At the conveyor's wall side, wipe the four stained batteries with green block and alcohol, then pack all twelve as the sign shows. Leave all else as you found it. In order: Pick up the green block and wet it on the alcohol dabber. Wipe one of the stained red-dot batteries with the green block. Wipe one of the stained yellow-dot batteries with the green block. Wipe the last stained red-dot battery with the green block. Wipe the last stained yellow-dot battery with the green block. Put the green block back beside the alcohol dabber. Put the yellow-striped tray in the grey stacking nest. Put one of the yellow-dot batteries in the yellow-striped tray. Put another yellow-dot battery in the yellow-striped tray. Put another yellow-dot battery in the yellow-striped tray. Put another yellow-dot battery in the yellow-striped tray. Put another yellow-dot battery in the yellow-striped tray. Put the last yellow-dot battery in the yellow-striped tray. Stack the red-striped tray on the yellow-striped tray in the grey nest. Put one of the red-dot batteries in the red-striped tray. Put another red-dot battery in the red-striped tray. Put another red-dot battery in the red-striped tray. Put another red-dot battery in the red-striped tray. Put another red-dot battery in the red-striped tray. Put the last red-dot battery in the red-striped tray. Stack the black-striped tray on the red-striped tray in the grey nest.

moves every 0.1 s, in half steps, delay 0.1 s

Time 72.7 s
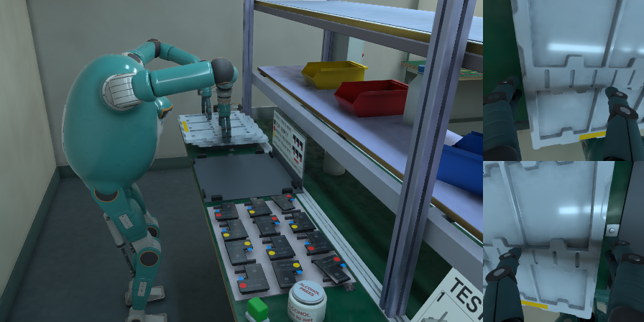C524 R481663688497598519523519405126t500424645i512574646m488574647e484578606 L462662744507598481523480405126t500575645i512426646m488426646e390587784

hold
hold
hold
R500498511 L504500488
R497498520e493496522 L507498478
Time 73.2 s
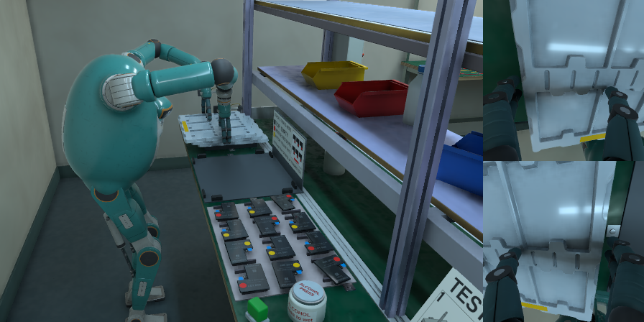C524 R481664688497598519523519405126t500424645i512574646m488574647e484579606 L462663744507598481523480405126t500575645i512426646m488426646e391587784

R498498516 L505498485
R497498510
Ri500497502 Li500504502m500504502
Ri500496503m500495502 L500500496i500505502m500505502
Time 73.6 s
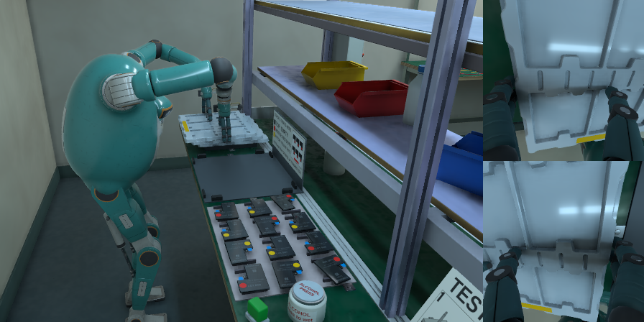C524 R481664690497598519524519405126t500424645i512577645m488578645e483578608 L462663742507598481523480405126t500575645i512422645m488422645e392588784

Ri500494503m500494502 Li500506503m500506503
Rm500493502 Li500507503m500507503
R499498503i500492503m500493503 L500498496m500508503
R498490505m500493503 L502490493i500508503
R498480505i500492503m500492503 L503480490i500508503m500508503
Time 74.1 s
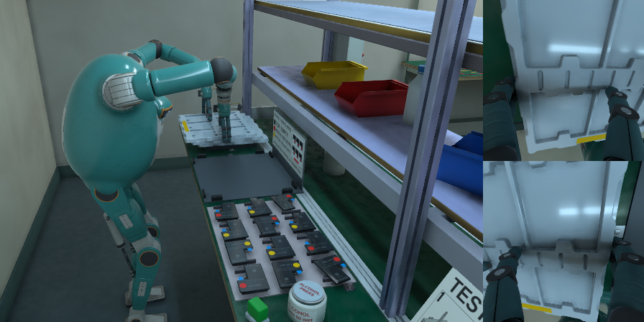C524 R481663690497598519524519405126t500424645i512577646m488577645e483578608 L462663742507598481523480405126t500575645i512423645m488423645e392588784

R498472501 L504472488i500509503m500509503
R500470494i500491503m500491503 L507472480e509484496
R506478472i500490504m500491504 L514480458i500510504m500510504e528496494
R514488447m500490504 L520490435
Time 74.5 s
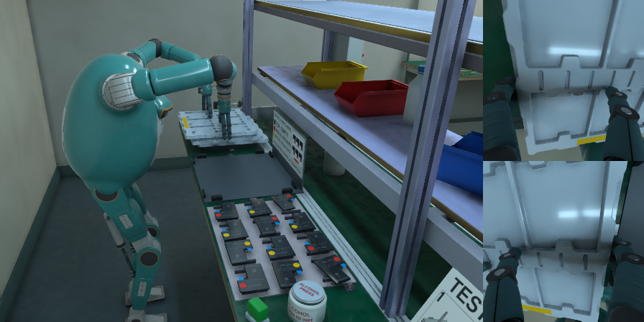C524 R482659689497598518523518405126t500424645i512577645m488577645e483575607 L463658741507598482523481405126t500575645i512424646m488424645e393586784

R520498428i500489504 L527498413i500510504m500510504
R524498416m500489504 L533498402m500511504
R523498410i500488504m500489504e501492412 L533498395i500511504
R525498409m500488504e494492412 L532498394497502499500
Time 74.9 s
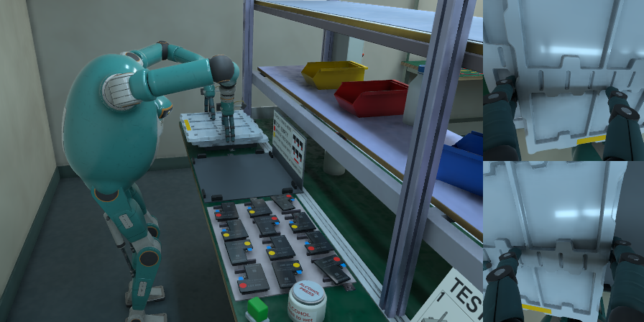C524 R486658674497598518523518405126t500425645i512576646m488576646e485574591 L467657725506598482523481405126t500576645i512424646m488424646e404590781

R525498409i500488504e490494412 L532498394i500512504m500512504
R523498410503500501500m500488504e483496412 L535498395
R523500410501500504500i500488504e480500415 L534500393i500512504m500513504
R523498410 L536496392497502499500i500512504
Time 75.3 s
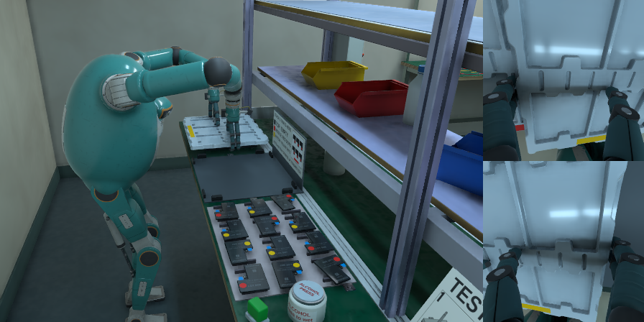C524 R493658653497598518523519405126t500425645i512575646m488575646e483572572 L474657705505598482523481405126t500576645i512425646m488424646e422595773

R523500410i500487504 L532498394t500499500m500513505e579508431
R524498412m500488504 L534498393i500512504
R523498410503502501500 L533498391
R524500412 L531500392i500513504
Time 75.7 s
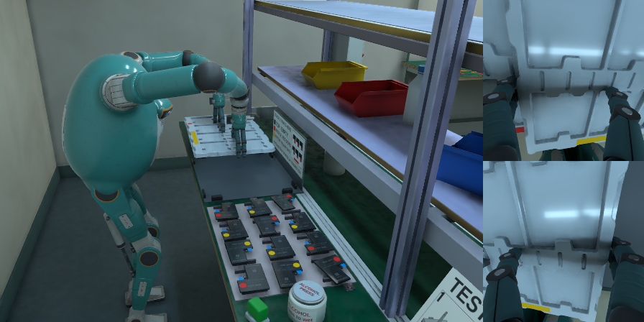C524 R499657632496598518523518404126t500425645i512575646m488575646e476573555 L480657684505598482522481404126t500575645i512425646m488424646e438597759

R526500411i500487505m500487505 L533496391m500514505
R526498411i500486505e464500450 L534496393
R524498412e464496456 L534498393497502499500m500515505
R523498414m500486505 L532498394
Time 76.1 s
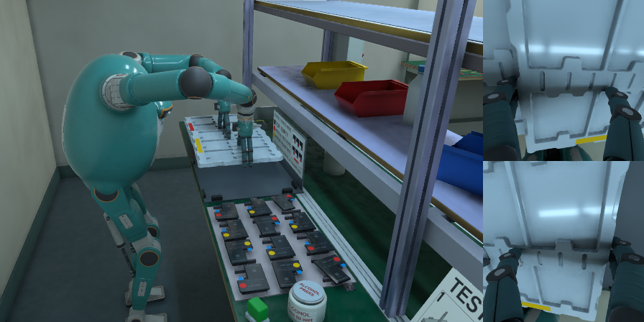C524 R505658611496598518522519404126t500425645i512576646m488575646e468573541 L487657664505598482522481404126t500575645i512426646m488425646e450598742

R521500421i500485505 L529498401
R519506437 L523504414
R511520462501500502500 L516518440
R503534486i500485505m500486504 L510532464m500515505
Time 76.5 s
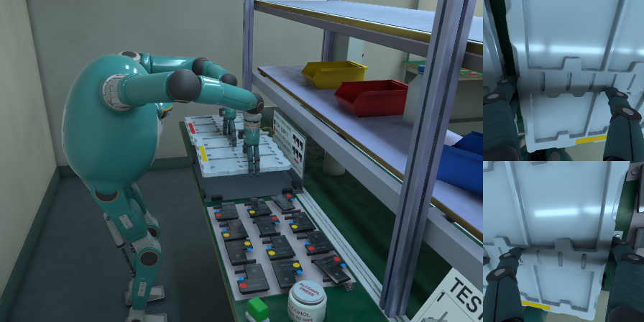C524 R511658592496598518522519404126t500425645i512575646m488575647e461574533 L492658645504598482522482404126t500575645i512426646m488425646e457599724

R499542503 L505540481t500500501m500516505
R499542509i500484505m500486504 L503542486
R498538511 L501538487i500513505
R496532512 L500530489
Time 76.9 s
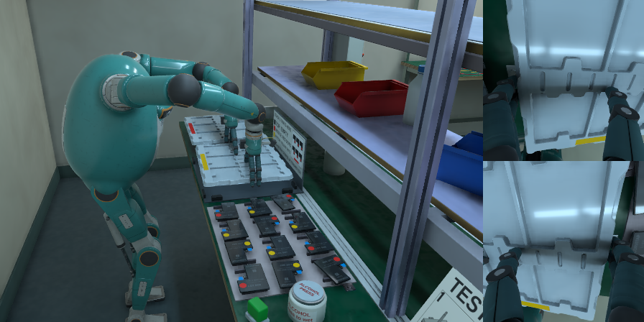C524 R512666589496598517522518404126t500425645i512575646m488574647e462577533 L493666642504598482522481404126t500576646i512426646m488425646e457603720

R496518512 L500516489
hold
Li500512504m500516504
Lt500499500
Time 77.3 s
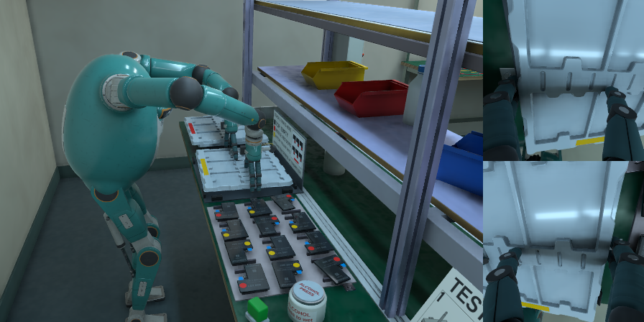C524 R512671589496598517521518404126t500425645i512574646m488574647e463579534 L493670642505598482522481404126t500575646i512426647m488426647e457606720

R497500514
R498504518504496500500 L496502491497498499500t500499499
R501506519504492500500i500484505 L494506490497496499500
R501508519 L494508490498496501500m500515505
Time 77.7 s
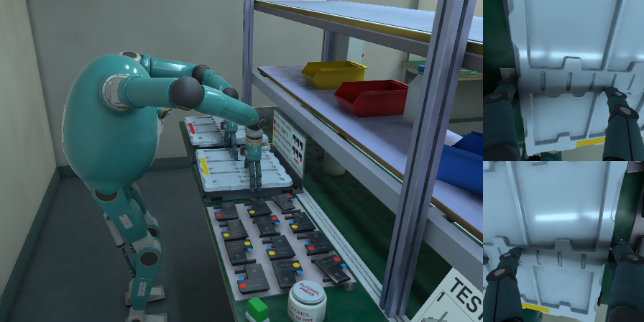C524 R512671589495598518522518404126t500425645i512574646m488574647e463579534 L493670642505598482523481404126t500575646i512426647m488426646e457606720

R499510515503496501500 L498508490i500512503
R497512514 L500510489497498499500
R497514514 L500510489t500499501
R496514512 L499510487
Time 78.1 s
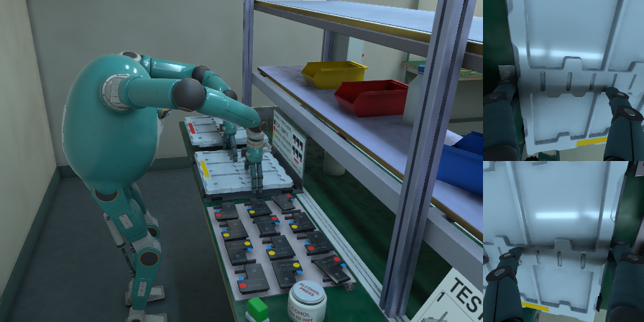C524 R513673590495598518525519405126t500425645i512574646m488574647e465581535 L492673642505598483525482405126t500575645i512426647m488426646e457607720

R496512512 L502510489
L502506489i500511504
hold
Rm500488504 Lt500499501
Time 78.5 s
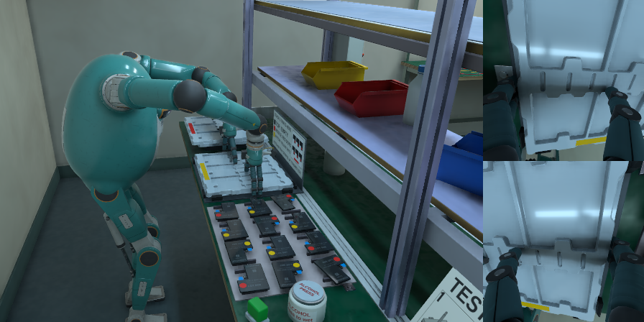C524 R512675590495598518525518405126t500425645i512574646m488574647e465582535 L492675642505598483526482405126t500575645i512426646m488426646e457608720

Lm500516506
R496502512 L501500491496502500500
R498502505 L500500496
R499500496509498501500 L499500503493502498500m500516505
R500500489 L497500508492500497500i500510503
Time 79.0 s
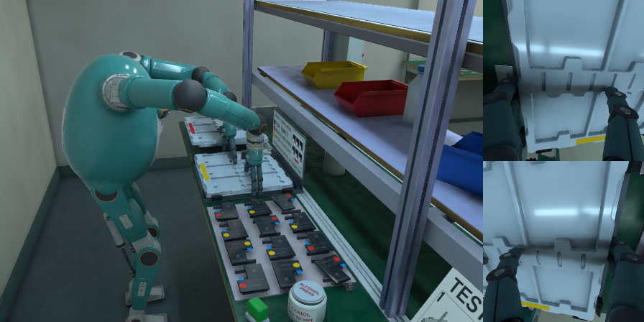C524 R513675590495598517525518405126t500425645i512573647m488573647e465582535 L492674642505598482525481405126t500575646i512427647m488427647e457608720

R501502487507500502500m500491503 L496500512493500498500
R502504489i500491503m500494502 L498502511t500501500i500505502m500510503
R502504489i500495502m500498501 L500504511t500501499i500501500m500506501
R501502491i500498501m500502500e497496499 L498500507i500497499m500502500
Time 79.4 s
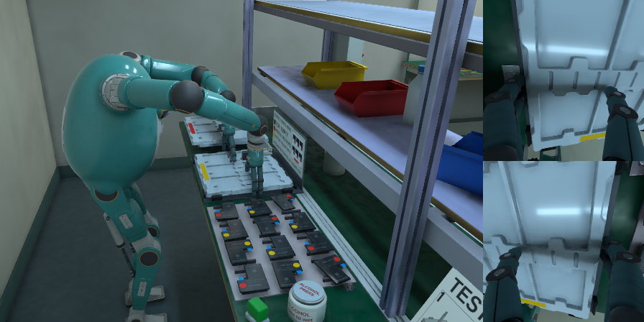C524 R513674587495598520525521406122t500425645i512564650m488564650e463582533 L491674645506598479525478406122t500575646i512436650m488436650e456608725

R500496496i500502499m500505498 L500494504i500494498m500499499
R499482498i500506498m500508497 L501480502i500491498m500495499
R499466498i500509497m500508497 L501466502i500493498m500492498
R498458501i500509497 L500458500i500495498m500491497
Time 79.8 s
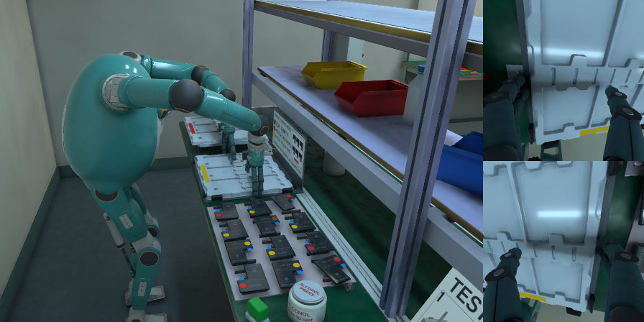C524 R513673586494598521525522406124t500425645i512564650m488567649e463581533 L491672646506597478525478406124t500575645i512432649m488436650e455608726

R498460501i500508497 L500460500m500493497
R500470500 L500468500i500498499m500495498
R500478500 L500478500
R500490500 L500490500
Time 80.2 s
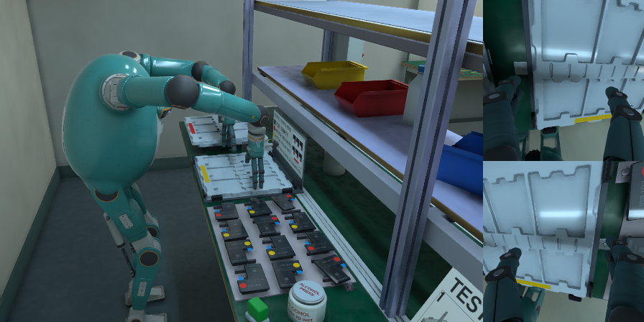C524 R513664586494597522525522406126t500425645i512573647m488573647e460577532 L491663646506597478525477406126t500575645i512427647m488428647e456603727

hold
hold
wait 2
B500499500
B501496500
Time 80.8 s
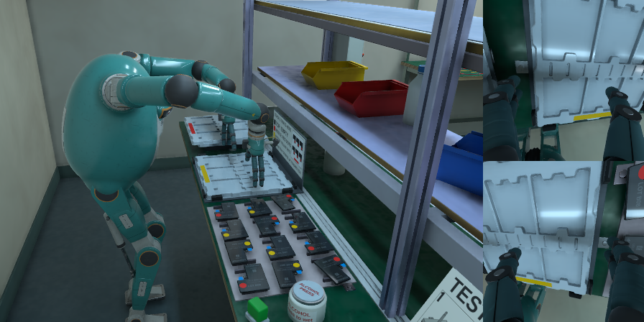C524 R513663586494597522525522406126t500424645i512574647m488573647e460577531 L491662646506597478525477406126t500576645i512426647m488426647e456602727

B501492500
B501488500
B502484500
R499500498 B503480500
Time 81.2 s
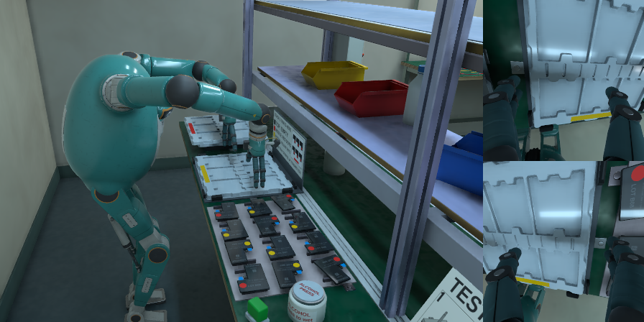C524 R514663583494597522525522406126t500424645i512574647m488573647e461577529 L492662643506597478525477406126t500575645i512426647m488426647e457602724

B503477500
B504474500
B504471500
B504468500
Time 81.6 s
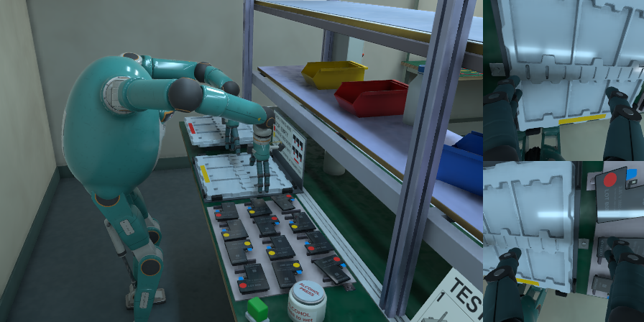C524 R518663574494597522525522406126t500424645i512574647m488573647e465577520 L496662634506597478525477406126t500575645i512426647m488426647e460602715

B504466500
B505464500
B505463500
B505462500
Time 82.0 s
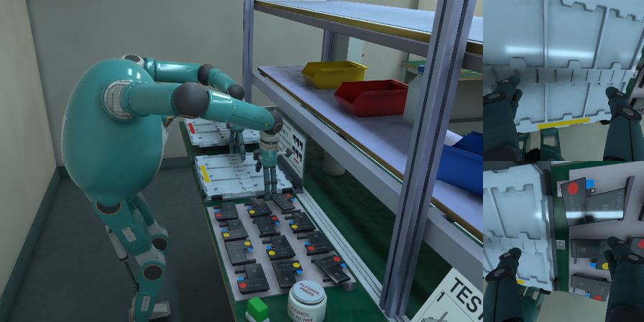C524 R523663560494597522525522406126t500424645i512574647m488573647e470577506 L501662620506597478525477406126t500575645i512426647m488426647e465602701

B505462500
B505461500
B505462500
B505463500
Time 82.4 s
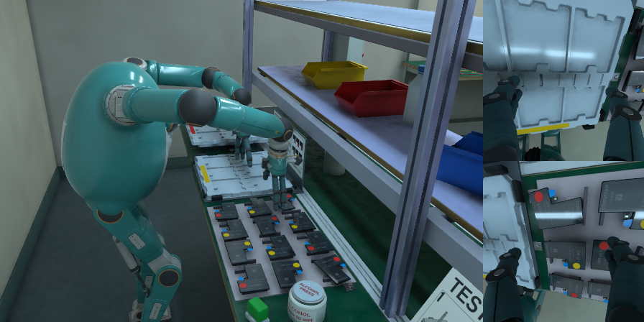C524 R529663545494597522525522406126t500424645i512574647m488573647e476577490 L507662605506597478525477406126t500575645i512426647m488426647e471602686

B505464500
B505465500
B504467500
B504471500
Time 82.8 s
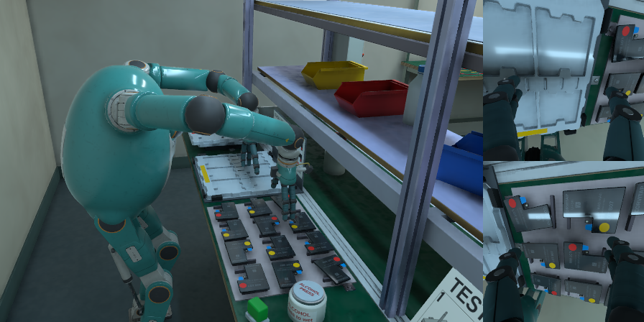C524 R535663530494597522525522406126t500424645i512574647m488573647e482577475 L513662590506597478525477406126t500575645i512426647m488426647e477602671

B504474500
B503476500
B502479500
B502483500
